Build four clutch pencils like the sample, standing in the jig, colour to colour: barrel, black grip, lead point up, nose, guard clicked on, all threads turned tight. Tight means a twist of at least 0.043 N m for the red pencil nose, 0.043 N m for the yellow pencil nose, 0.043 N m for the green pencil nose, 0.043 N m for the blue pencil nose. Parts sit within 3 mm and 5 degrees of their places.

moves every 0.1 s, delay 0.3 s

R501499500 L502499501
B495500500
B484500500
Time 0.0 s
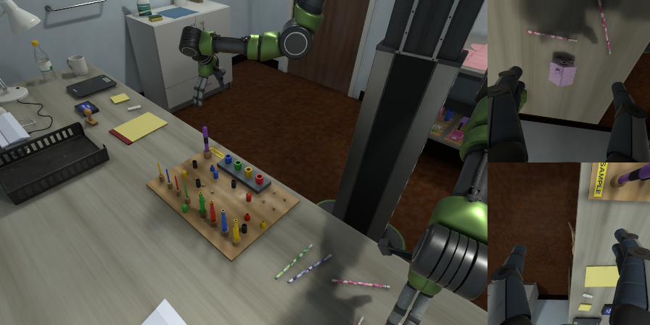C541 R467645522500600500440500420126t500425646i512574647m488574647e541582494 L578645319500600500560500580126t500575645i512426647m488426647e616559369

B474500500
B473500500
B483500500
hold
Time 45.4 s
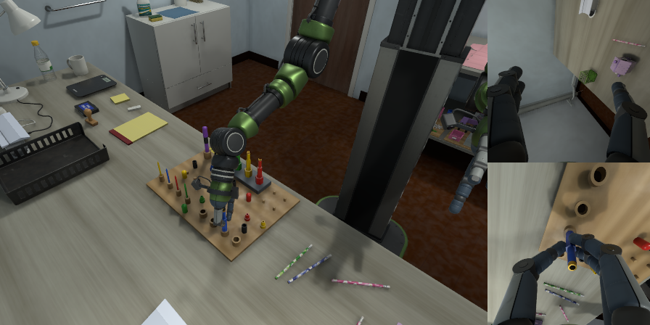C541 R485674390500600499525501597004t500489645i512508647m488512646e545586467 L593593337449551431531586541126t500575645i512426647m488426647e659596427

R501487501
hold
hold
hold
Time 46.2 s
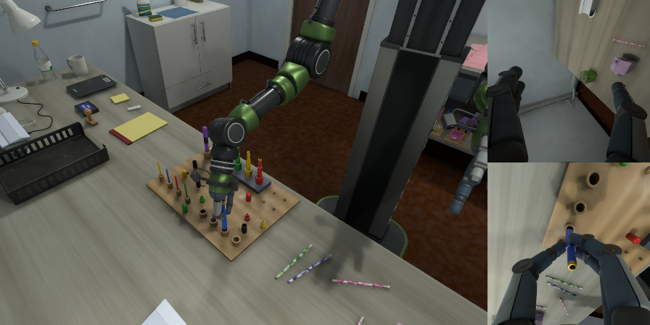C541 R485667390500600499525501597004t500489645i512508646m488511646e547587469 L593593337449551431531586541126t500575645i512426647m488426647e659596427

R501481562501502500500
R501485567501502500500
R501489569501502500500
R500492569501502499500
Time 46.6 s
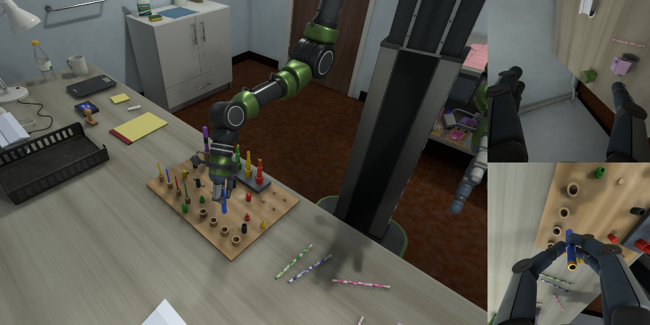C541 R485659402499600499526501597004t500489645i512508646m488511646e552591476 L593593337449551431531586541126t500575645i512426647m488426647e659596427

R500495570502502499500
R500497570
R501500570502502500500
R501501570
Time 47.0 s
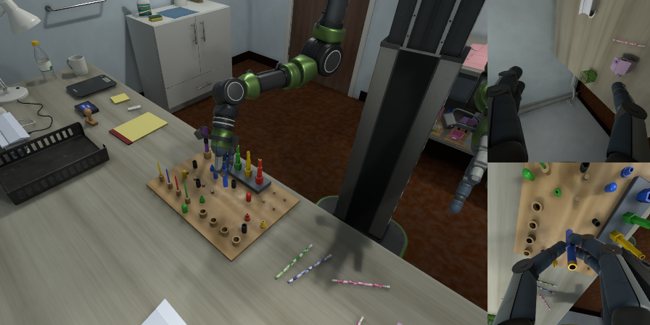C541 R485655425500600500529500596004t500489645i512508646m488511646e561595488 L593593337449551431531586541126t500575645i512426647m488426647e659596427

R501505568502502500500
R501507565
R501511552501502500500
R501512537
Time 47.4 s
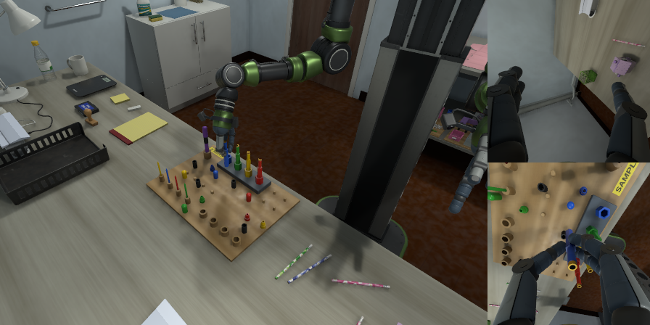C541 R485655449500600501530499595004t500489645i512508646m488511646e570596495 L593593337449551431531586541126t500575645i512426647m488426647e659596427

R501510520
R501505509501500500500
hold
hold
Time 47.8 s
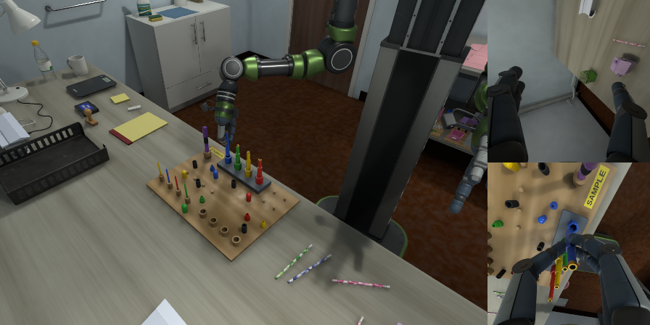C541 R485659466500600502532499595004t500489645i512508646m488511646e575596497 L593592337449551431531586541126t500575645i512426647m488426647e659596427

hold
R501499500501498500500
R501500500501495501500
R501502500501493501500
R501504501
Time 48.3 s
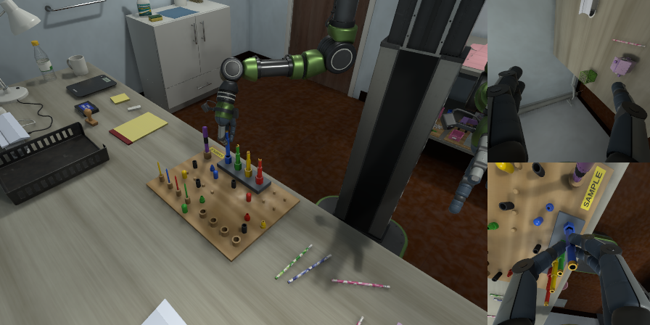C541 R485660467500600502532498595004t500489645i512508646m488511646e575596497 L593593337449551431531586541126t500575645i512426647m488426647e659596427

R501506501
R501507501
R501507501
R500506501
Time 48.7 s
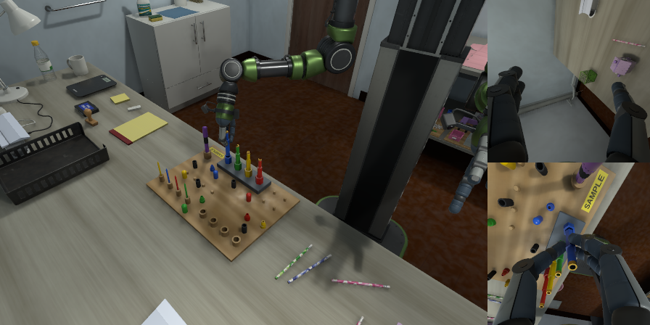C541 R485661467499600504526497596004t500489645i512508646m488511646e574596497 L593593337449551431531586541126t500575645i512426647m488426647e659596427

R500506501
R501507500
R501507500
R501507500
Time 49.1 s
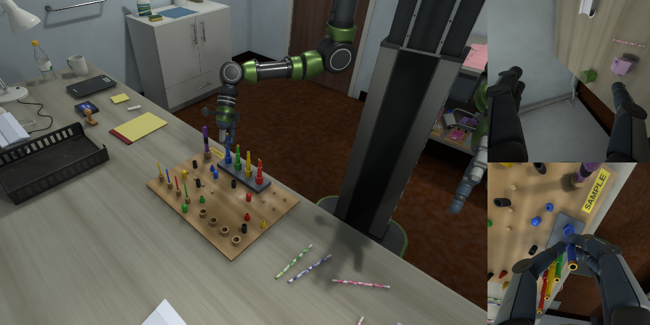C541 R485663468499600504526497597004t500489645i512508646m488511646e574596497 L593593337449551431531586541126t500575645i512426647m488426647e659596427

R501506501
R501506501
R501506501
R501507500
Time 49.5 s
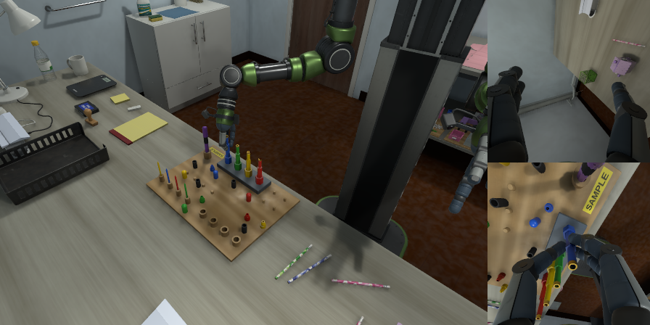C541 R485666467499600504526497597004t500489645i512508646m488511646e573596497 L593593337449551431531586541126t500575645i512426647m488426647e659596427

R501506500
hold
hold
hold
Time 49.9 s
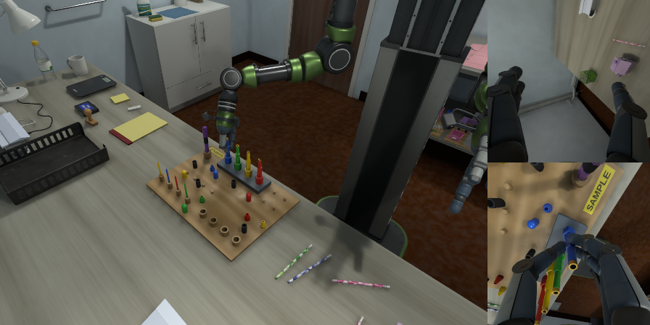C541 R485669468499600504526497597004t500489645i512508646m488511646e573596497 L593593337449551431531586541126t500575645i512426647m488426647e659596427

Rt500503500m500498500
R501499501500499500500t500501500i500499500m500499500
Rt500499500i500501500m500501500
Rt500498500i500502500m500502500
Rt500497500i500503500m500503500
Rt500496500i500505500m500505500
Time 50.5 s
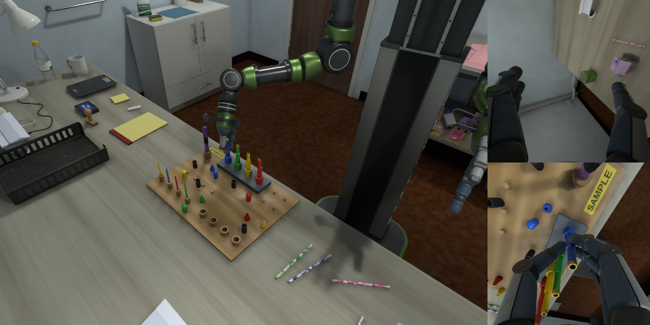C541 R485669468499600504525497597005t500488645i512508647m488512646e573596497 L593593337449551431531586541126t500575645i512426647m488426647e659596427

Rt500493500i500512500m500509500
Rt500494500i500510500m500507500
Rt500495500i500507500m500504500
Ri500502500
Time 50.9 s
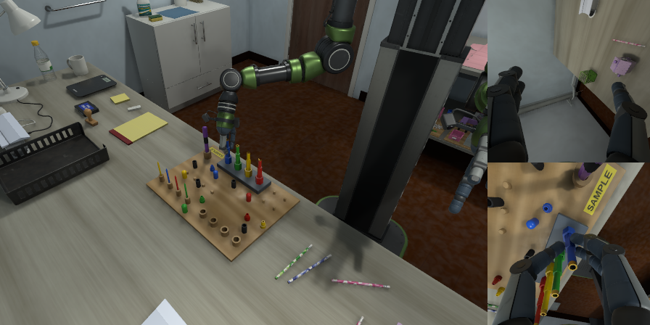C541 R485669468499600504525497597012t500485645i512512647m488515646e573596497 L593593337449551431531586541126t500575645i512426647m488426647e659596427

hold
hold
hold
hold
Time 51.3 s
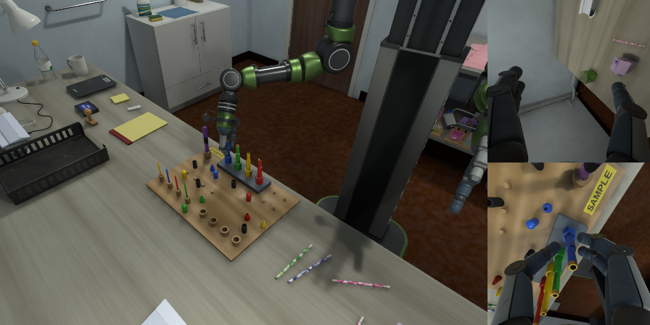C541 R485669468499600504525497597024t500479645i512520647m488521646e573596497 L593593337449551431531586541126t500575645i512426647m488426647e659596427

R501498500
R501489500
R501477500
R501462501
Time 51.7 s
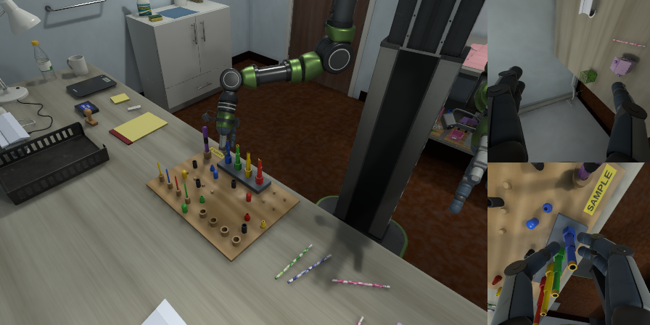C541 R485669468499600504525497597025t500479645i512520647m488521646e573596497 L593593337449551431531586541126t500575645i512426647m488426647e659596427

R500453501
R497456501
R492467500t500502500i500498500m500498500
R481486499t500503499i500497499
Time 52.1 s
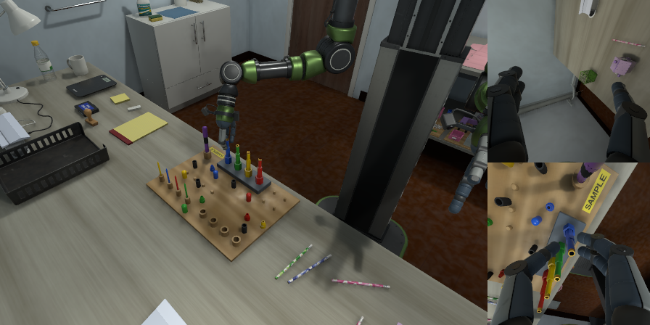C541 R485661467499600503525497597025t500479645i512520647m488521646e574596497 L593593337449551431531586541126t500575645i512426647m488426647e659596427

R469501497499500500500t500502500i500498500
R452512497498500500500t500502500i500498500
R440515497497501500500t500499500i500501500m500501500
R439513498t500502500i500498500m500498500
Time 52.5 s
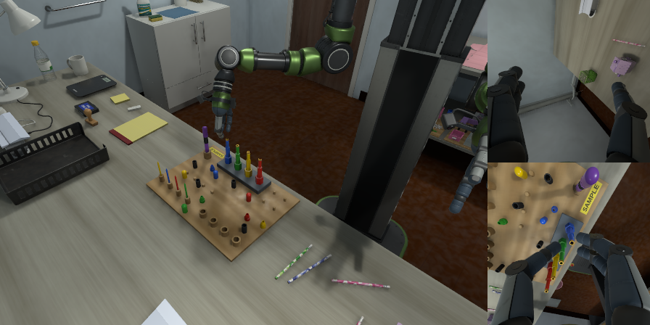C541 R481651467499600504525497597021t500480645i512519646m488519646e572596496 L593593337449551431531586541126t500575645i512426647m488426647e659596427

R448511499498501500500t500499500i500501500m500500501
R465515500
R480523501499500500500i500501500
R492536501
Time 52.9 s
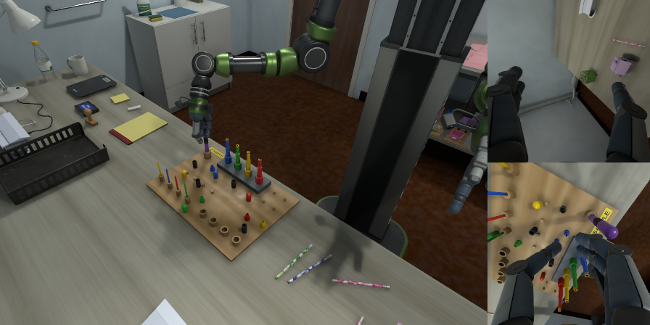C541 R461656466500600501526499597020t500481645i512518646m488518646e554594494 L592593337449551431531586541126t500575645i512426647m488426647e659596427

R498546500
R500544500
R501535500
R501520500
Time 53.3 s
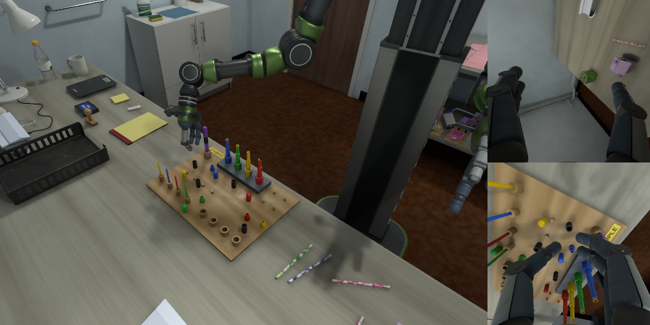C541 R454665466500600500526500597021t500480645i512519646m488519647e542590493 L593592337449551431531586541126t500575645i512426647m488426647e659596427

hold
hold
hold
hold
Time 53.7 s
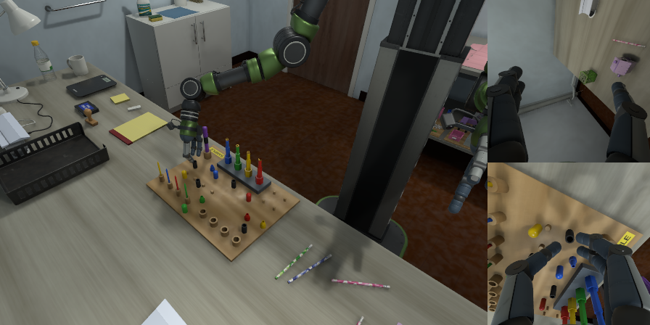C541 R454677466500600500526500597021t500480645i512519646m488519647e538588492 L592593337449551431531586541126t500575645i512426647m488426647e659596427

hold
hold
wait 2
R500506500
R500513500
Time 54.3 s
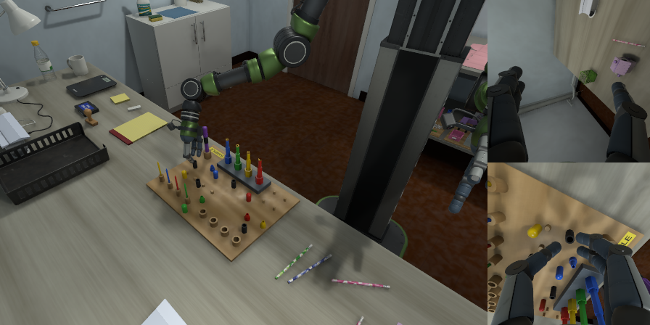C541 R454677466500600500526500597021t500480645i512519646m488519647e538588492 L593593337449551431531586541126t500575645i512426647m488426647e659596427

R500517500
R501515501
R501511501
R501506500
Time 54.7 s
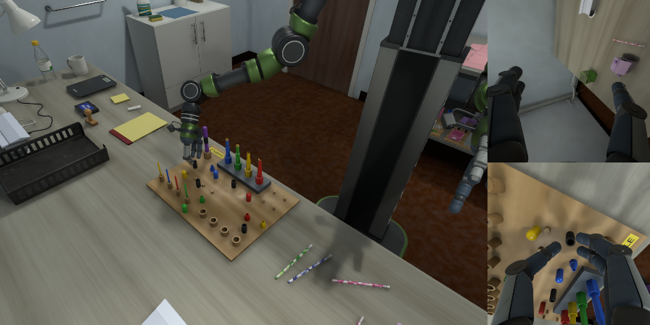C541 R453680466500600500526500597021t500480645i512519646m488519647e536588492 L593592337449551431531586541126t500575645i512426647m488426647e659596427

hold
hold
hold
Rt500503500i500496500m500494499
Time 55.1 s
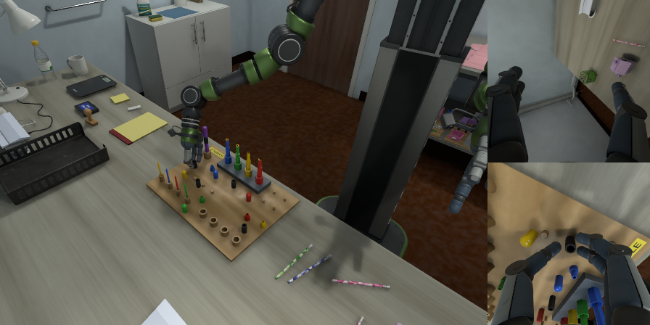C541 R453684466500600500526500597021t500480645i512519646m488519647e533586492 L592592337449551431531586541126t500575645i512426647m488426647e659596427

Rt500504500
Ri500496500m500494499
Rt500504500i500495500m500495500
Rt500504500m500496500
Ri500495500m500496500
